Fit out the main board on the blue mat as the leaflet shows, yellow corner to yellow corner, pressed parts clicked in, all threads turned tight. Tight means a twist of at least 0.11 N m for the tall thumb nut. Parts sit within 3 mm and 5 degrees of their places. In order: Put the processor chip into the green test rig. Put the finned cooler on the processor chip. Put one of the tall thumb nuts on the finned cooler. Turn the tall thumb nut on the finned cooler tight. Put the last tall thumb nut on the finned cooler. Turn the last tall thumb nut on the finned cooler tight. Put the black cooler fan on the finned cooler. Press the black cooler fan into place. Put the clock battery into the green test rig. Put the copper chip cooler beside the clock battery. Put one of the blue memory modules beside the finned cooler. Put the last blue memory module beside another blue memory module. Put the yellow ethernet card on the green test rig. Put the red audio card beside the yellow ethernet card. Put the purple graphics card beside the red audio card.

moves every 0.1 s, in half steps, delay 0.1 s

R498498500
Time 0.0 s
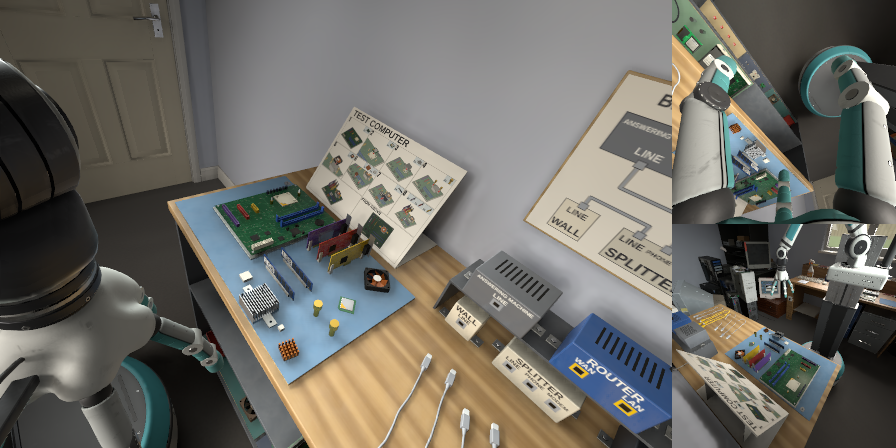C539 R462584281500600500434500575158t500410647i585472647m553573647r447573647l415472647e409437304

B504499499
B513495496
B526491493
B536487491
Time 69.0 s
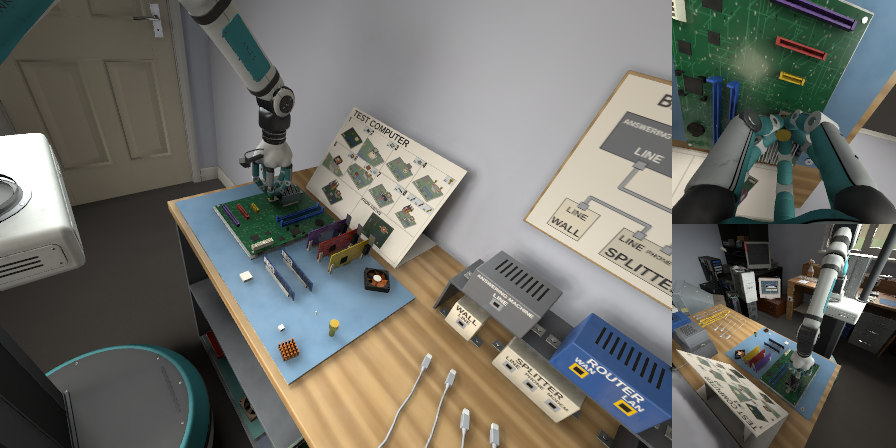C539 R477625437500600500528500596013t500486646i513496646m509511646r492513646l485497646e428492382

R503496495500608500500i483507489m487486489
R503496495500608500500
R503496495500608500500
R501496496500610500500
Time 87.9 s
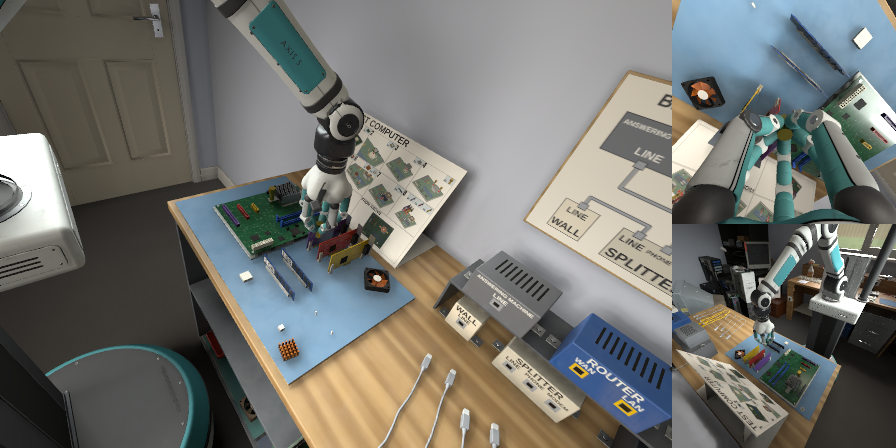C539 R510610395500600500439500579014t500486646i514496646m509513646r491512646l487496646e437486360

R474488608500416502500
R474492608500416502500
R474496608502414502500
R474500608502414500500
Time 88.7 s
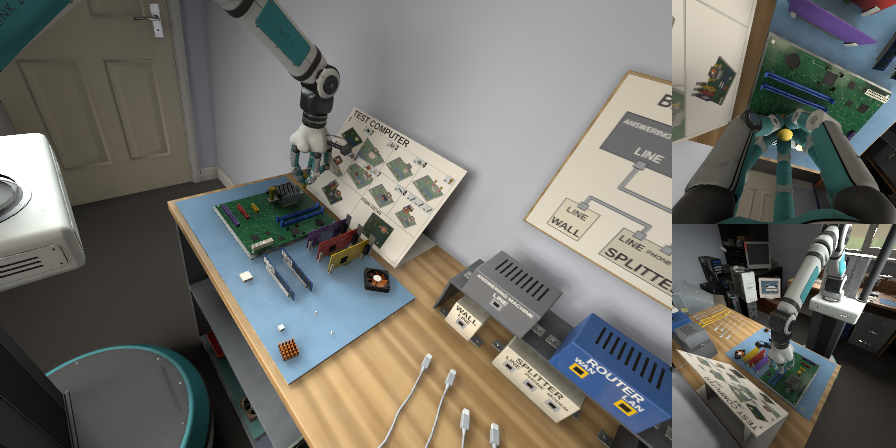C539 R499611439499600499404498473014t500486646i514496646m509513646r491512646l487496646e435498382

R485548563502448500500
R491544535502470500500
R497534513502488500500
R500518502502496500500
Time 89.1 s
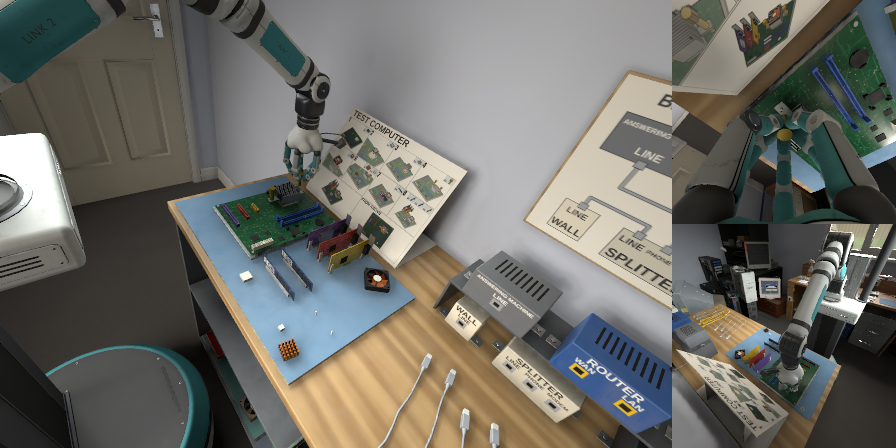C539 R496622452499600498418498443014t500486646i514496646m509513646r491512646l487496646e437506389

hold
hold
hold
hold
hold
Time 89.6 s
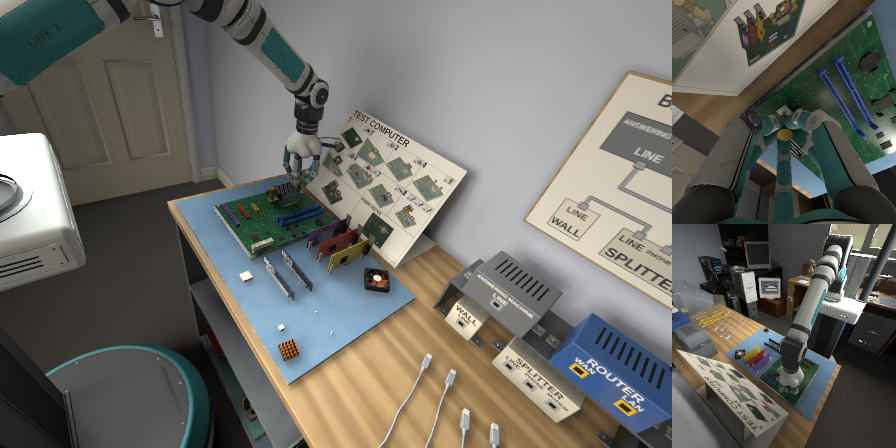C539 R496622452499600498418498443014t500486646i514496646m509513646r491512646l487496646e437506389

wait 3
R501496496i488502493
R501496494
hold
hold
R500498498
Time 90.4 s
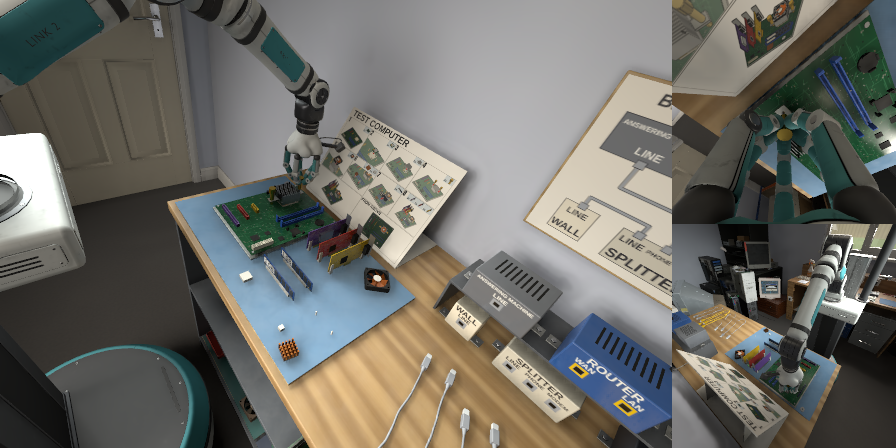C539 R496622451499600498418498443014t500486646i514495646m509513646r491512646l487496646e437506389

hold
R500500498
R498502498502500500500
R498506498
R500508498
R500510498
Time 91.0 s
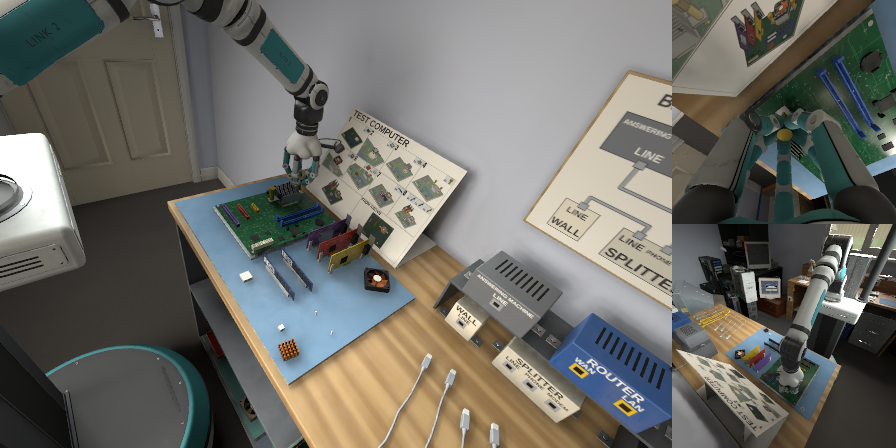C539 R496624452499600499418499443014t500486646i514495646m509513646r491512646l487496646e437506389

R499510496
R500498498
hold
hold
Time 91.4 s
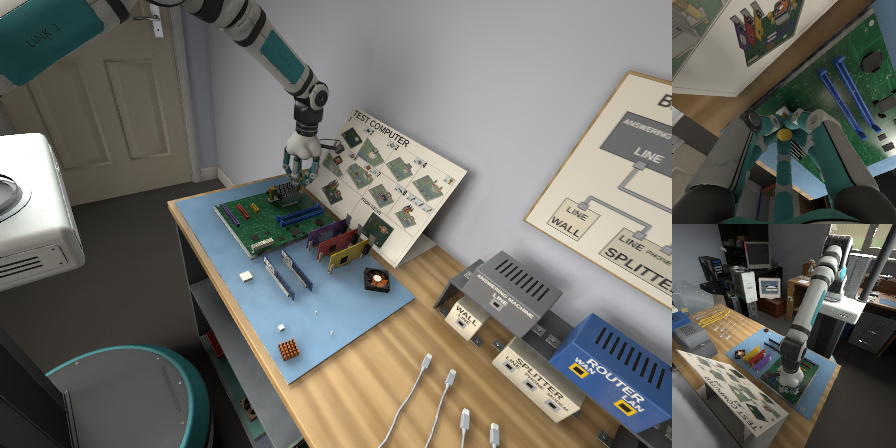C539 R496624452499600499418499443014t500486646i514495646m509512646r491512646l487496646e437507389

R499498496
hold
hold
R499492496
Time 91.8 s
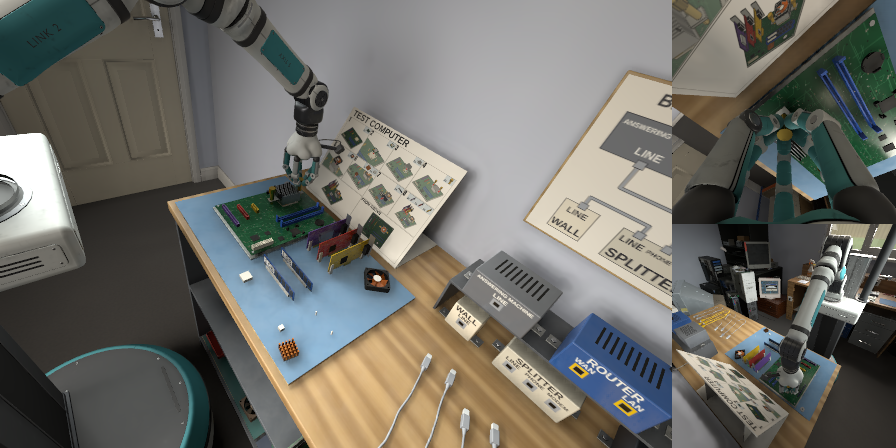C539 R496624452499600499418499443014t500486646i514495646m509513646r491512646l487496646e437506389

R499488496
hold
hold
hold
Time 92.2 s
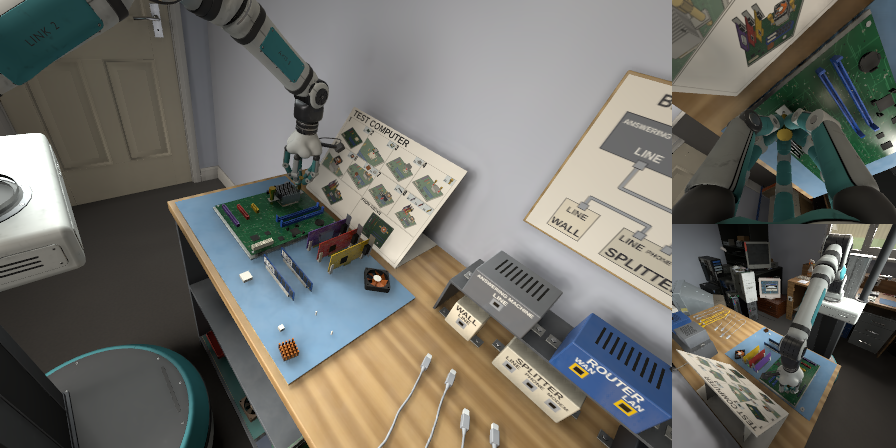C539 R496623451499600499418499443014t500486646i514495646m509513646r491512646l487496646e437506389

hold
Rt500508495i489503494m493492494r507492494
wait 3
R502500500
R502504500502500502500
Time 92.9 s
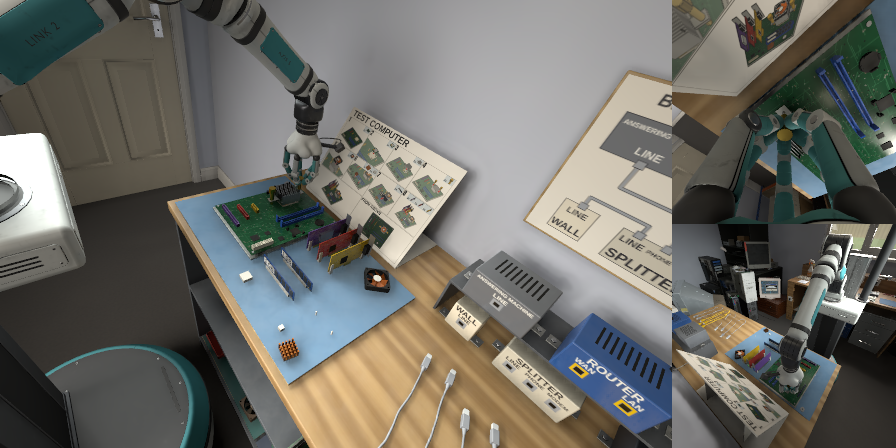C539 R496623451499600499418499443014t500486646i514495646m509513646r491512646l487496646e437506389

R500506498
R499506496
R500508498
R500506498
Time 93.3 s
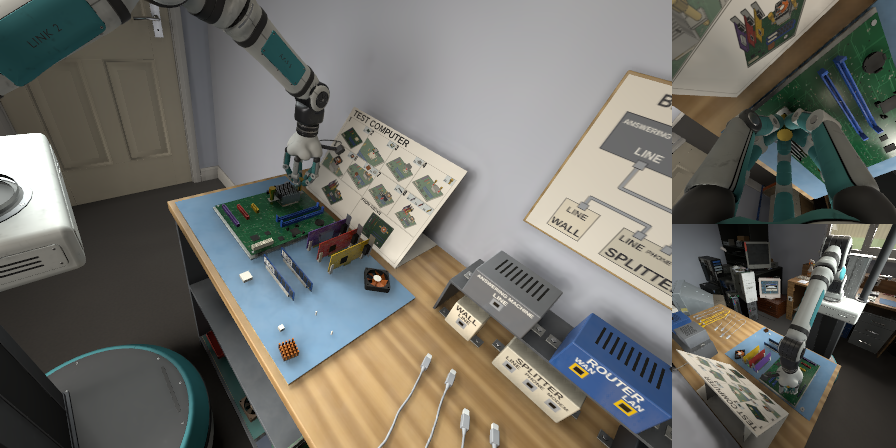C539 R496624452499600500418499443014t500486646i514495646m509513646r491512646l487496646e438507389

hold
hold
hold
R499500496500522498500t500509495i487504492m492490493r509490492l513504492
R499500496500548498500t500512493i483505489m489487490r511486489l517506489
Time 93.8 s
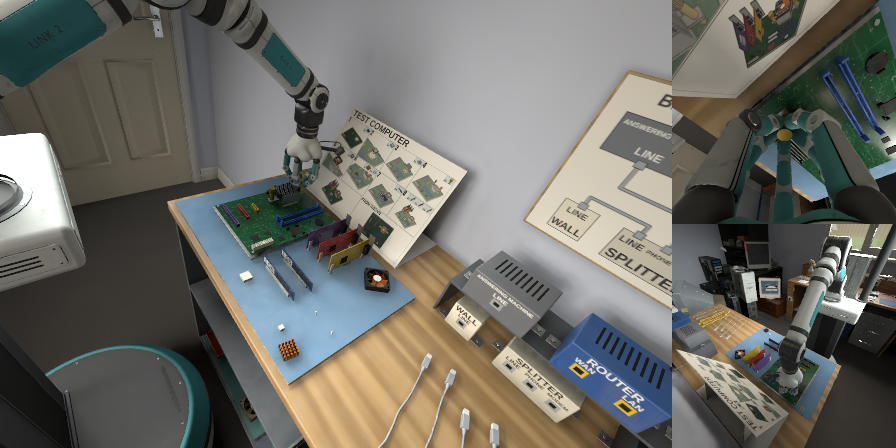C539 R496625452499600500417499444014t500486646i514495646m509513645r491512646l487496646e438507389

R499500496500576498500t500513493i482505489m489486490r512486489l518505489
R499498496500596500500
R499498496500606500500
R500498498500608500500i483506489r511486489l518505488
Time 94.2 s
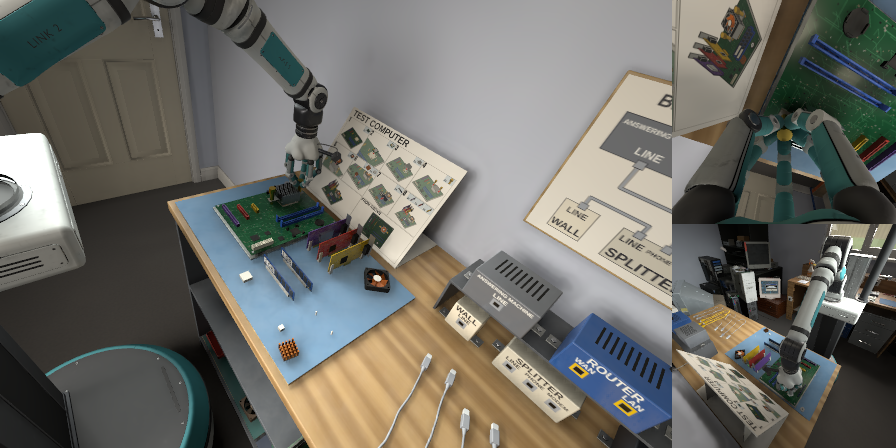C539 R496625452500600500400500500013t500486646i514495646m509512645r492512646l487496646e437507389

R498498498500608500500
R498498498502608500500
R498498498502608500500
R500498498500610500500
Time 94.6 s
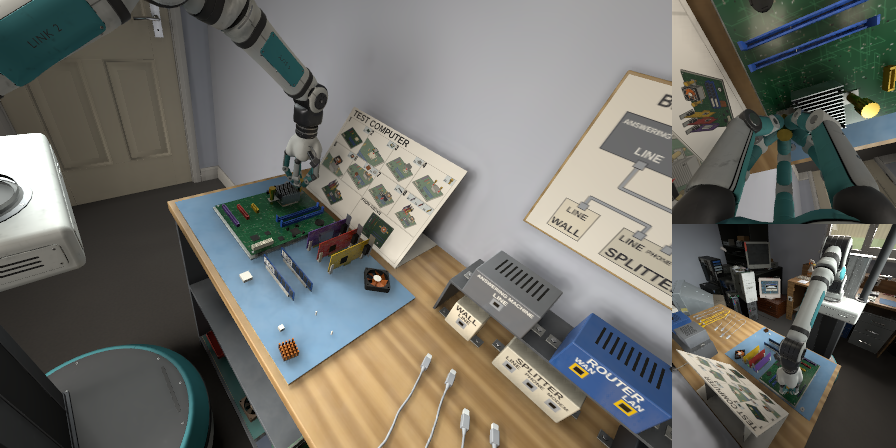C539 R496625452500600501430500572013t500486646i514495646m509512645r492512646l487496646e437506389

R500498498500610500500
R500498498500608500500
R500498500500608500500
R500498500500608500500
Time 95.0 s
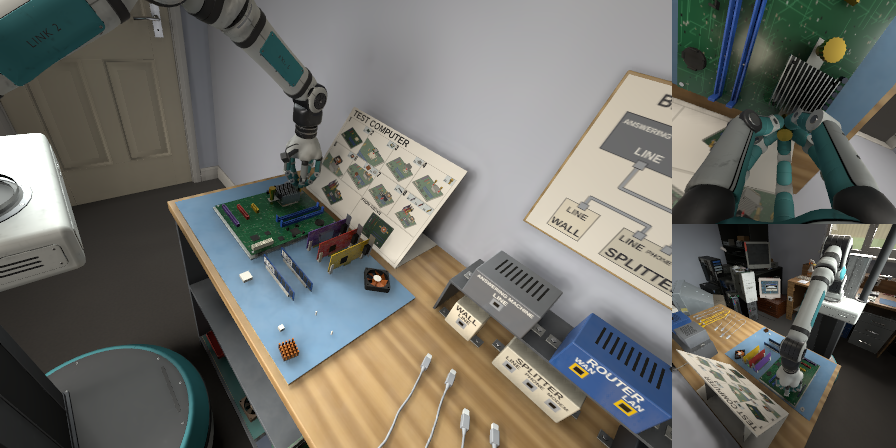C539 R496625451500600500503500600013t500486646i514495646m509512645r492512646l487496646e437507389

R500498500502608500500
R500498500502608500500
R500498500500608500500
R500498500500608500500
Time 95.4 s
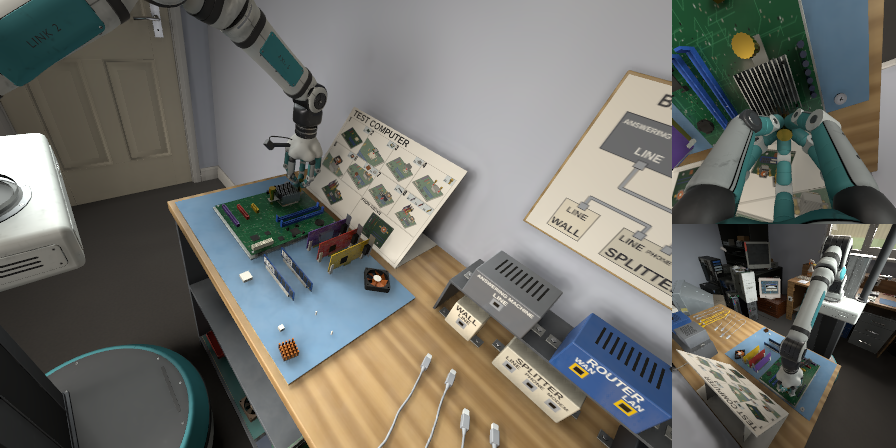C539 R496625451500600500574500568013t500486646i514495646m509512645r492512646l487496646e437507389

R500498500502608500500
R502498500502608500500
R502498498500608500500
R502498498500610500500
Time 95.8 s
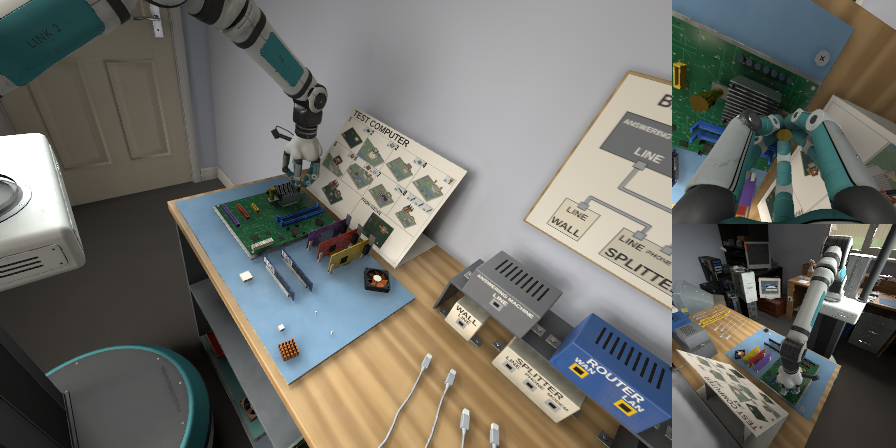C539 R496625452500600500600500495013t500486646i514495645m509512645r491512646l487496646e437507389

R502498498500610500500
R502498498500608498500
R502498498500608498500t500513492m488488490l519504488
R502498498500608500500
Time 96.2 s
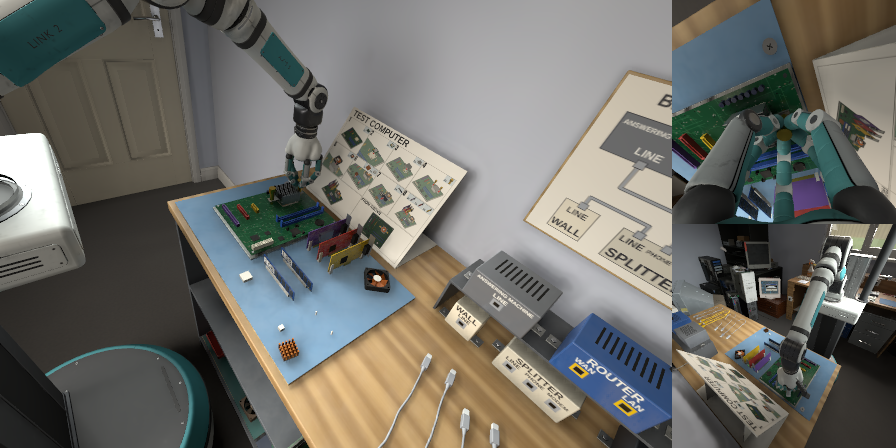C539 R496625452500600499566499425013t500486646i514495645m509512645r491512646l487496646e437507390

R502498498500608500500
R502498498500608500500
R501498496500608500500
R499498496500608498500
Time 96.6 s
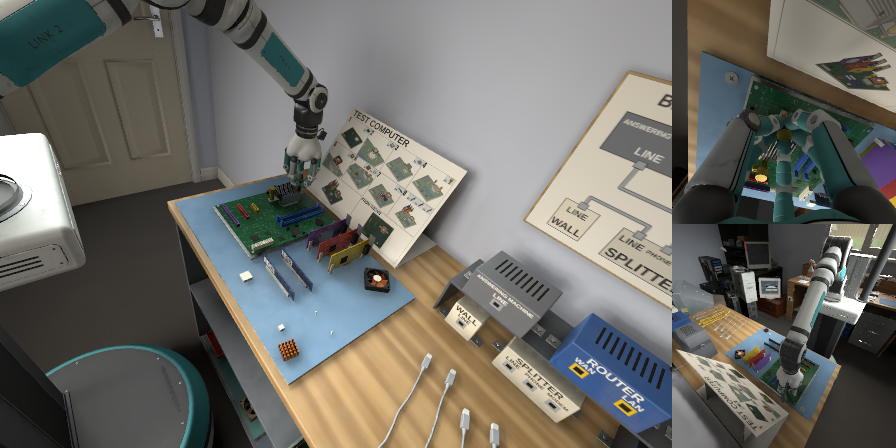C539 R496625452499600500482500402013t500486646i514496645m509512645r491512646l487495646e438507389

R499498496500588498500
R499498496500546500500
R499498496500514500500
hold
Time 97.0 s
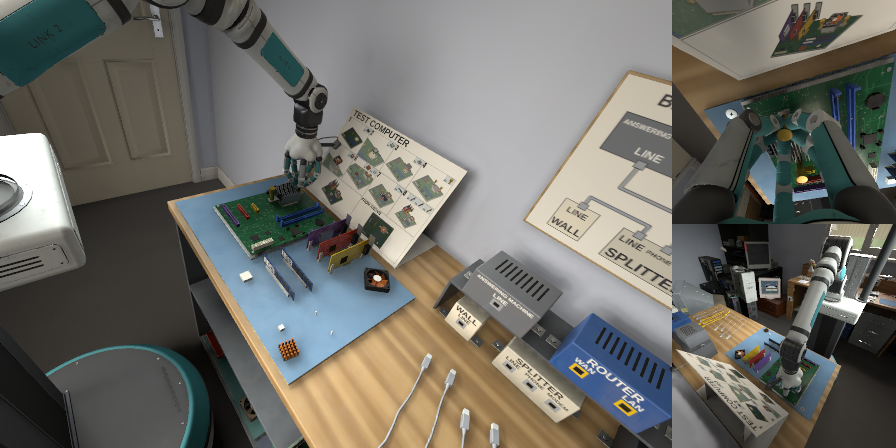C539 R496625452499600500445500417013t500486646i514496645m509512645r491512646l487495646e438507389

hold
R499496496500498500500t500507496i490503495m494493495r507492495l511503494
R499496496500494500500t500501500i499500500m499499500r501499500l501500500
R499496496500484500500t500499500i501500500m500501500r500501500l499500500
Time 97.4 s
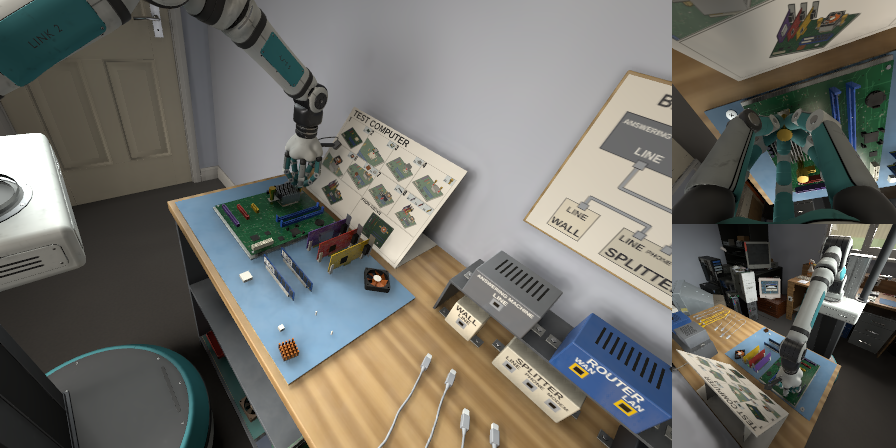C539 R496625452500600500446500416014t500486646i514496646m509513646r491512646l486495647e437507389

R499496496500472500500m500501500
R500498498500442500500t500500499i500500499m501501499r500501499l500500499
R500498498500410502500t500500499i501500499r500501499l499500499
R500498498500394502500t500498499i502499499m502501500r499502499l498500499
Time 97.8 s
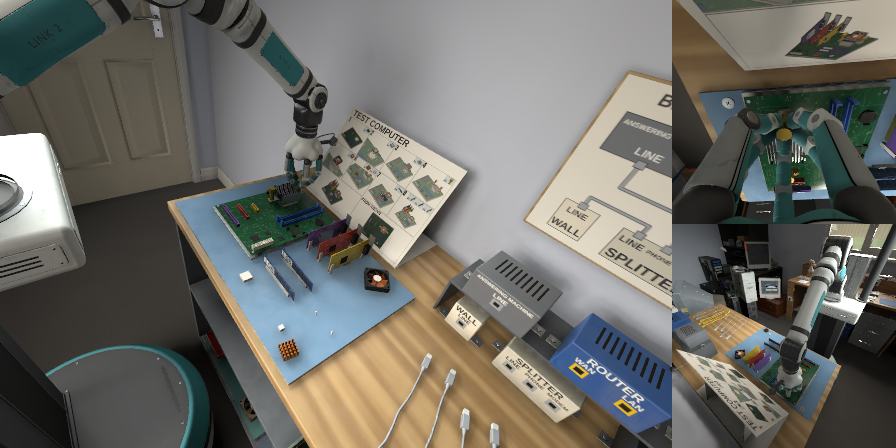C539 R496625452500600499484499401017t500484646i516495646m510514645r490513646l485494647e437507389

R500498498502392500500m501501500
R500498498502392500500i501499500
R499496496500392500500r500500501l498500501
R500498498500394500500t500499501i500500501m500500501r500500501
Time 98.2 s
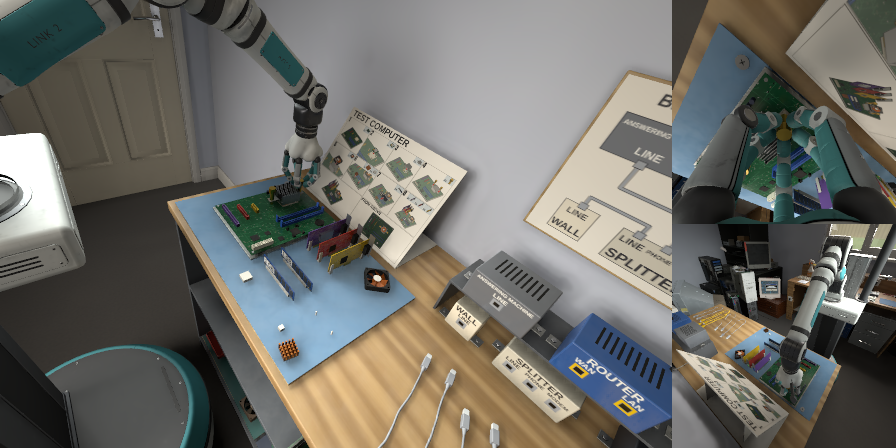C539 R496625452500600499560500420020t500482646i517495645m511515645r489515645l483494646e437507389

R500498498500394500500i501500501r500500501
R500498498500392500500t500499501m501500501
R499498496500392500500
R499498496500392500500t500499500r500501500
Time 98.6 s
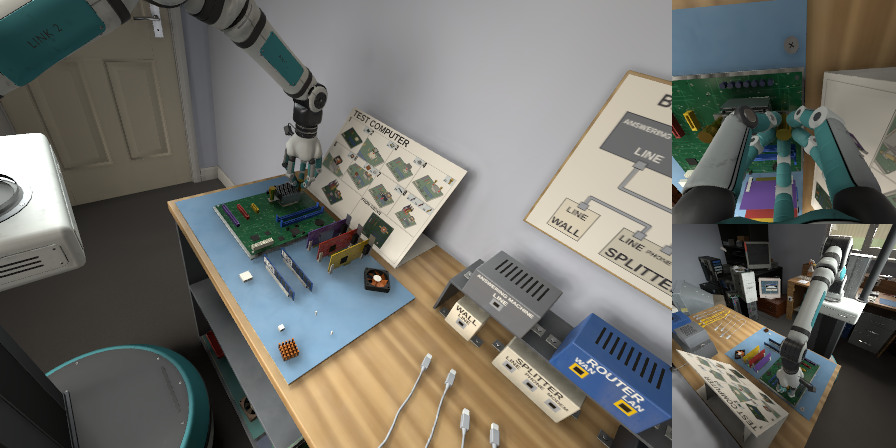C539 R496625452500600499600500496022t500481647i518495646m511515646r489515646l482494647e437507389

R502498498500392500500
R502498498500392500500m500501500
R500498498500394500500
R500496498500394500500
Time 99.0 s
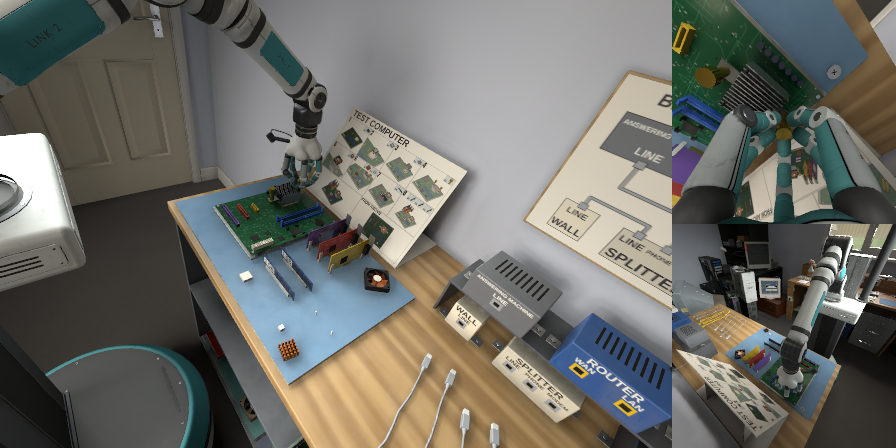C539 R496625452501600500580500561023t500480647i518495646m511516646r489516646l482494647e437506389

R500496498500392500500
R500498498500392500500
R499498496500392500500
R499498496500392500500
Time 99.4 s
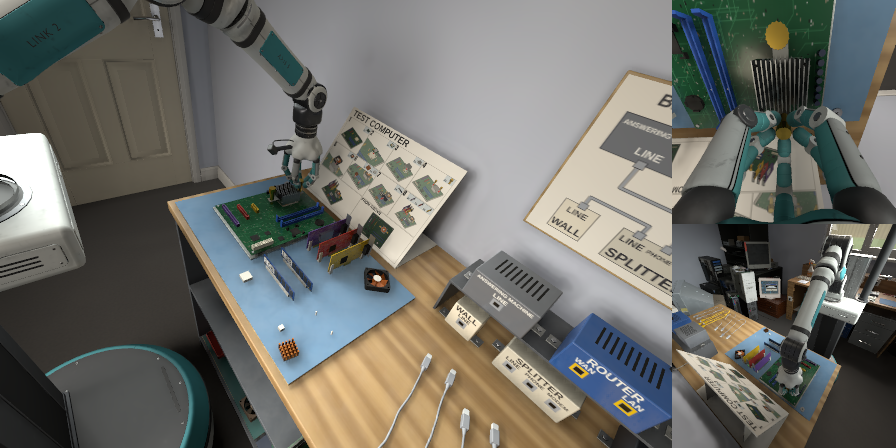C539 R496625452501600500512500599023t500480647i518495646m511516646r489516646l482494647e437506389

R500498498500392500500
R500498498500394500500
R500498498500394500500
R500498498500392500500
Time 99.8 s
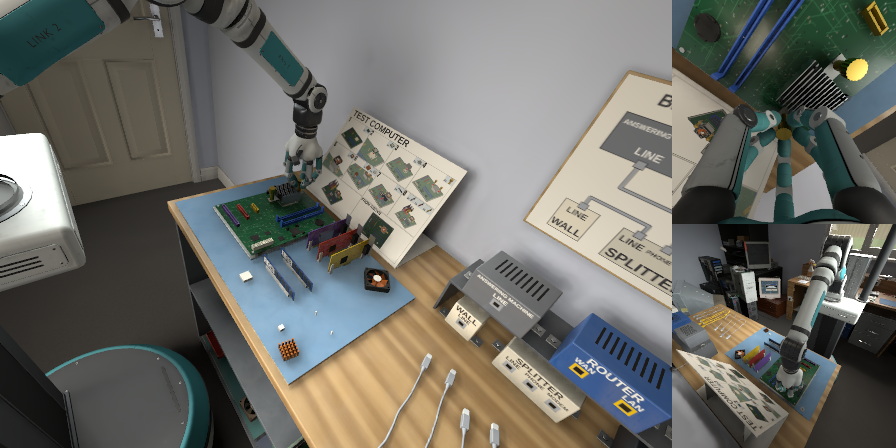C539 R496625452500600500438500579023t500480647i518495646m511516646r489516646l482494647e437506389

R500498498500392500500
R500498498500392500500
R499498496500392500500
R499498496500392500500
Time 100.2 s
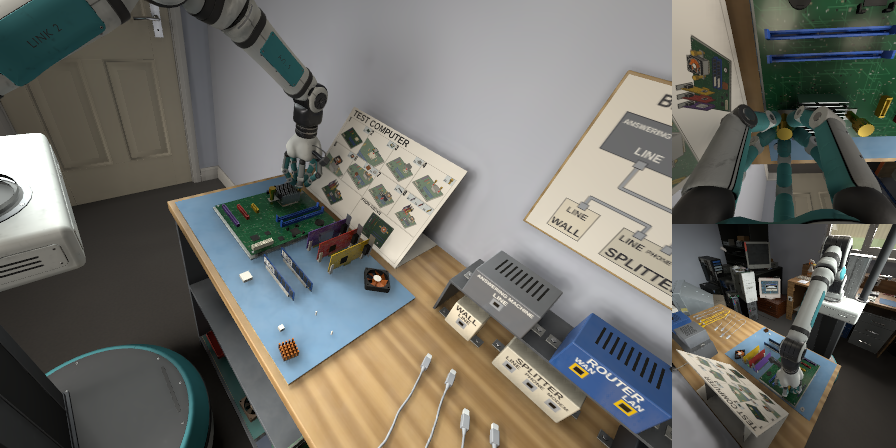C539 R496625452500600500400500501023t500480647i518495646m511516646r489516646l482494647e437507389

R499498496500394500500
R500498498500394500500
R500498498500420500500
R500498498500462500500
